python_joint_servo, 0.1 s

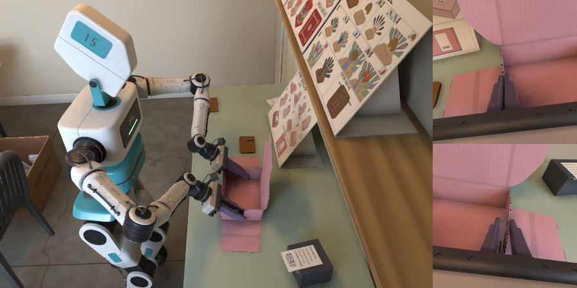R joints 79 39 -107 115 -161 68 95, 564 -134 30, 77 5 -64, 6 -100 0, 22. L joints 85 25 -112 110 -155 77 108, 560 90 29, 76 4 -64, 6 -100 1, 2. Torso joints 369. Base. Camera 671 -1124 1171, -15 77 -62, 99 14 -6
right.servo_j([1.384, 0.687, -1.865, 2.001, -2.817, 1.186, 1.658])
right.gripper.move(0.022)
left.servo_j([1.476, 0.440, -1.962, 1.916, -2.708, 1.351, 1.881])
left.gripper.move(0.002)
torso.move(0.369)
base.move(0.000, 0.000, 0.000)

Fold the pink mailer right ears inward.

right.servo_j([1.390, 0.688, -1.861, 2.000, -2.806, 1.185, 1.651])
right.gripper.move(0.014)
left.servo_j([1.452, 0.428, -1.979, 1.893, -2.739, 1.346, 1.901])
left.gripper.move(0.000)
